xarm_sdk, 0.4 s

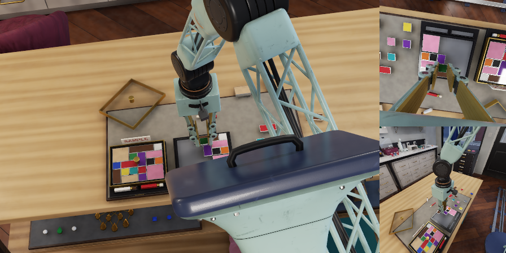R 716 289 879, 0 -2 -100, 0 100 -2, 25. Base. Camera -291 300 2301, 60 1 -80, -9 -99 -8
arm.set_servo_cartesian([716.3, 288.5, 879.1, -178.9, -0.2, -179.8])
arm.set_gripper_position(119)
base.move(0.0, 0.0, 0.0)

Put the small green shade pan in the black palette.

arm.set_servo_cartesian([716.9, 308.3, 867.1, -180.0, 0.0, -179.8])
arm.set_gripper_position(102)
base.move(0.0, -0.2, 0.0)
